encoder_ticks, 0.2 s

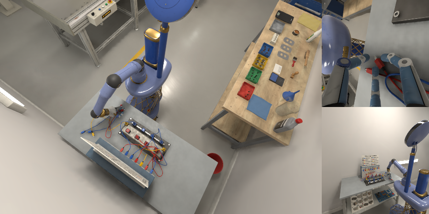R joints -9 54 -17 92 27 85 4, 399 54 32, -67 32 -67, 61 -29 -74, 32, tips 0 -24 147, 20 12 147, -21 12 147. Torso joints 558. Base. Camera 665 532 1315, -35 -15 -92, -54 84 7
1945,2664,1854,3092,2357,3017,2090,32,0,-24,147,20,12,147,-21,12,147,558,0,0,2048

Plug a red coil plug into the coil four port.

1954,2661,1852,3103,2367,3011,2092,29,0,-22,147,18,11,147,-19,10,147,558,0,0,2048
